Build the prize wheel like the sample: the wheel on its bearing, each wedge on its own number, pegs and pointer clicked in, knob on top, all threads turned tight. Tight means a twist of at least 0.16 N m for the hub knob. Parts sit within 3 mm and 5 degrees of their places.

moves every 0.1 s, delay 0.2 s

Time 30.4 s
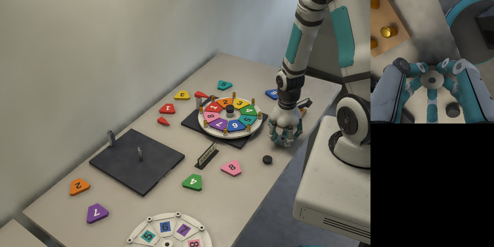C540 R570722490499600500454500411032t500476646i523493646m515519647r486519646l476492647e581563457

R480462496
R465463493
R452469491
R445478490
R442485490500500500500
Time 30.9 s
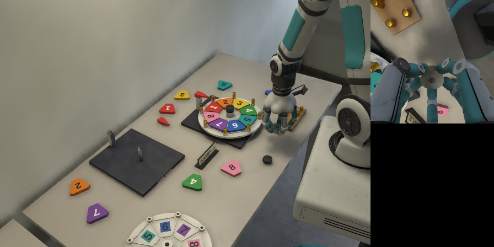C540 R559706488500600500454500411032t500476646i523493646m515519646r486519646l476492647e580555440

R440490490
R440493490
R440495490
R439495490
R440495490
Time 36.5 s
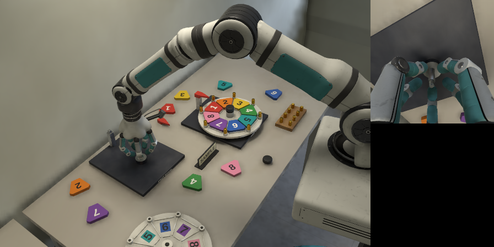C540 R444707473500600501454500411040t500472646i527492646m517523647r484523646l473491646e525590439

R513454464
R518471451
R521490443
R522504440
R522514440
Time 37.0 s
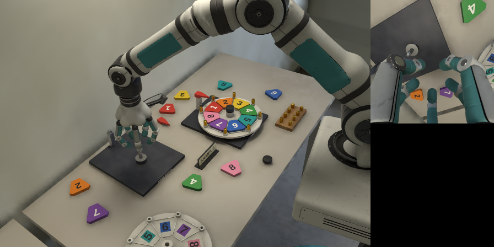C540 R451687451499600501454501411049t500468646i530490646m519526646r481526646l470490646e536572427

R522518442
R522520442
R521519442
R521520442
R521521442
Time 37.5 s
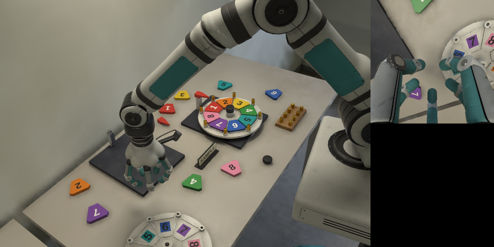C540 R461697417500600501454501411049t500468646i531490646m519526646r481526646l470490646e539568413

R521522445
R519522451
R514519465
R509514480
R504507492
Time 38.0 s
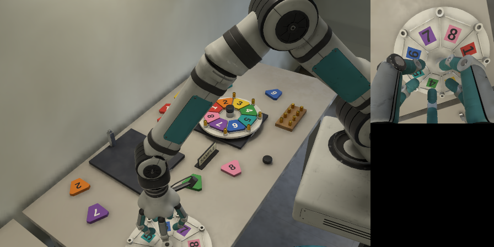C540 R470709389500600501454501411049t500468646i531490646m519526646r481526646l470490646e537570400

hold
hold
hold
hold
R500504500t500502500i499500500m499499500r501499500
R500510500t500501500m499500500
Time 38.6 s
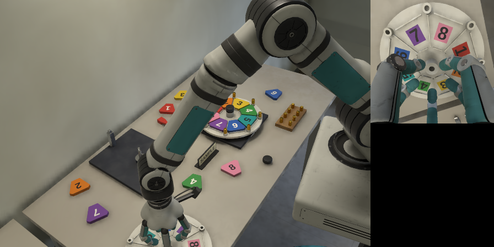C540 R471711387500600500454500411049t500468646i531490646m519526646r481526646l470490646e536571399

R500518500t500504499i495501499m497496499r503496499l504502499
R500523500t500501500i500500501m499499500r500499500l500500501
R501520500t500502500i498500500m499498500r501499500l502501500
R501512501t500504499i495502498m497495498r503495498l505502498
R501505501t500500501i499500500m500500501r500500501l501500500
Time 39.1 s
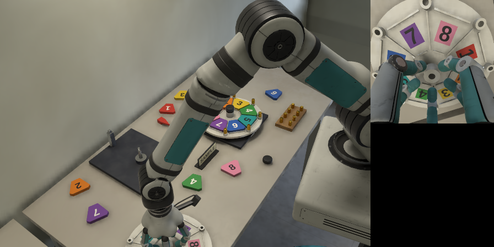C540 R470721387500600500454501411043t500470646i529491646m517524646r482524646l471490646e531577398

Rt500502499i497501499m498498499r502498499l503501499
Rt500498500i502499501m501502501r499502501l499500501
Rt500499500l499500501
Rt500500501i501500501m500500501r500500501l499500501
Rt500503501i497501501m498497501r502497501l503501501
Rt500504500l504501500
R501499500499501500500t500505500i496502500m497496500r503496500l505501500
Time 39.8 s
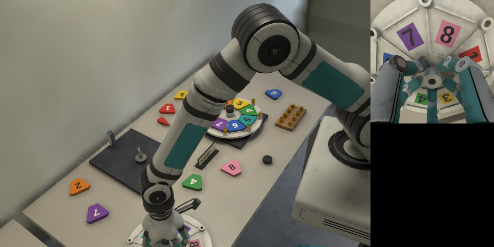C540 R470723387500600500454500411039t500472647i527491646m516522647r484522647l473491647e530578398

Rt500505500i495502500m496495500r503495500l505502500
R501499501500500500500t500505500i495502500m497495500r503495500l505502500
Rt500505500i495501500m497495500r503495500l505502500
Rt500500499i495502500m499499500r504495500l505502500
R501498500t500501499i499500499m498497498r502498499l501500499
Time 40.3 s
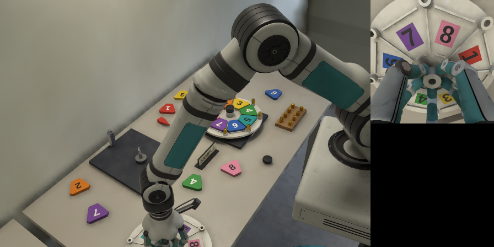C540 R470723387500600500454500411026t500479647i520494647m513517648r487517647l479493647e530578398

R501495500t500513493i483505490m488484489r511486489l517505490
R502490501t500524486i469510477m480472476r519474476l530510477
R501482502500499501500t500531479i461513466m475465465r524467465l539513466
R499474505500501501500i462513467m476466466r523468467l537514468
R495464518500509500500r522468469l536514470
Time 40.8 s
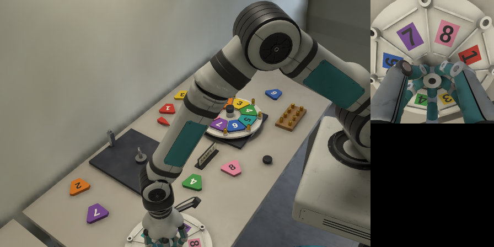C540 R470719387500600500454500411022t500480646i519494646m511516646r490514646l483493645e532575399

R490460531500519500500l535514470
R488467538500533500500i461512467
R487477540500545500500
R487484540500550500500
R488488539500550500500
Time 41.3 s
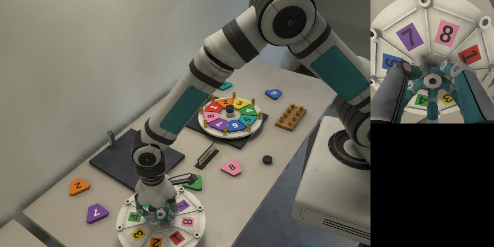C540 R465703403500600500418500443021t500481646i519494646m511516646r490515646l483494645e538568407

R488491540500550500500m478465466
R487492541500550500500
R487493541500550500500
R488494540500550500500
R488494539501550500500
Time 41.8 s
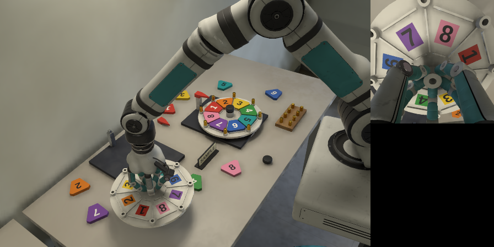C540 R458699426500600499406500535021t500481646i519494646m511516646r490515646l483494645e536571417

R488493538501550500500
R488494538500550500500
R488494539500550501500
R488495541501550501500m479464467r521467469l534514471
R487495542501550500500
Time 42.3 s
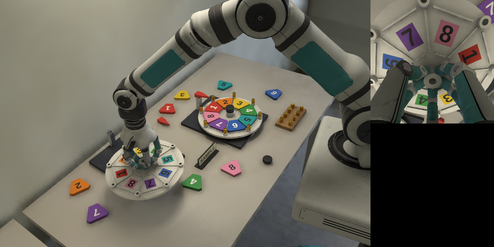C540 R452697448500600499475501597021t500481646i519494646m511516646r490515646l483494645e533576427

R486496545500545500500
R486498546500537500500
R489501535500522501500
R494504521501509501500
R498502509
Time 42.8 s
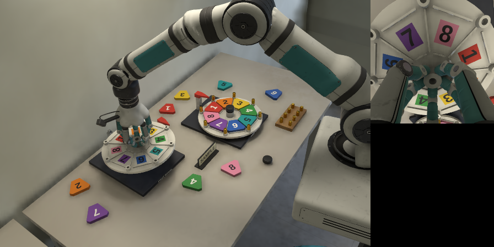C540 R444697471500600499547501588021t500481646i519494646m511516646r490515646l483494645e528585437

hold
hold
hold
hold
R502502500500501501500t501529480i461512466m480464466r520467469l534515471
R503506499500502502500
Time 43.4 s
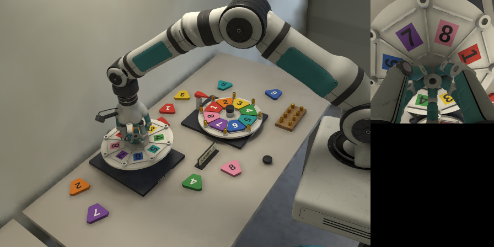C540 R444698473500600500548500587021t500481646i519494646m511516646r490515646l483494645e527587438

R503507499
R502506500500501502500
R502507500
R502507500
R501507500
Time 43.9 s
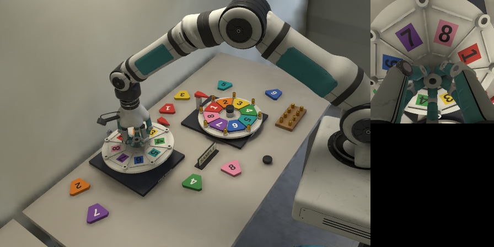C540 R444702473497600500551501586021t500481646i519494646m511516646r490515646l483494645e527587439

R501508500
R501511500
R502513500t501529480i461513465m480463466r519466469l534514472
R502518501
R502523501i462512468m476467467r522468468l536512469
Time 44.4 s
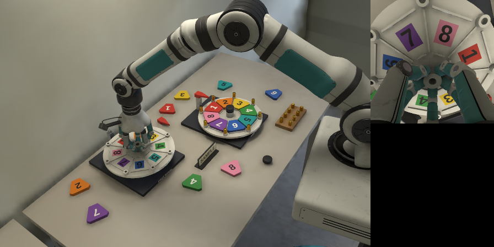C540 R444707473497600501551501586021t500481646i518494646m511516646r490515646l483494645e526590439

R502526500
R502529500
hold
hold
hold
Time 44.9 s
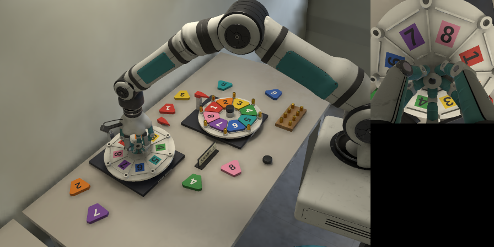C540 R444714473497600501551501586021t500481646i519494646m510516646r491514645l483493645e523594440

R502497499m478465466
hold
hold
Rr523467467
hold
hold
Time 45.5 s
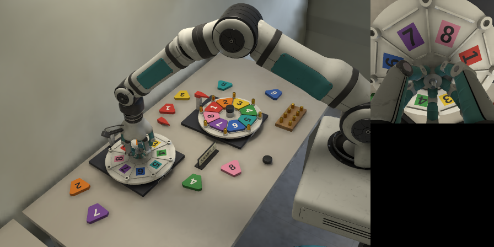C540 R444715473497600501551501586021t500481646i519495646m510517646r490515645l483494645e524594440

R502499499t500518490i474508483m485476482r515478483l524508484
Rt500503499i495502498m497495498r503496498l505502498
R502499499500501500500t500499500i500500501m500501500r499500500l499500500
R502498499500501499500i500500499
R502494499499500498500t500499499i500500499m500500499r500500499
R501488500499499497500i500500499l500500499
R501478500t500496500i502499499m501501499r498502499l497499500
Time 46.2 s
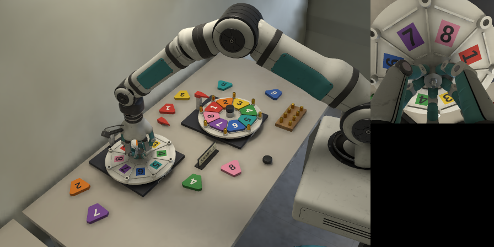C540 R444714473498600500551501586026t500479646i522494647m511519647r489517647l481493646e523594440

R501470500t500493501i506497499m505505499r494507500l492498501
R502466500i506497500m506505500
R501467501r496505501
R501475501t500498500m502501500l497499500
R501484501l498500500
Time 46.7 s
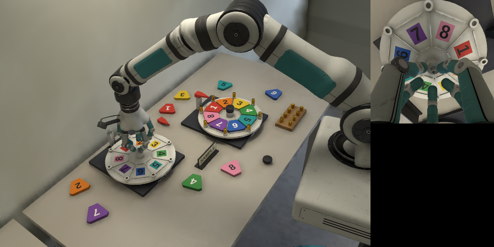C540 R444700472500600500551500586039t500472647i527492646m516523646r484522646l475492646e527587438

R501492500
hold
hold
R502499501
hold
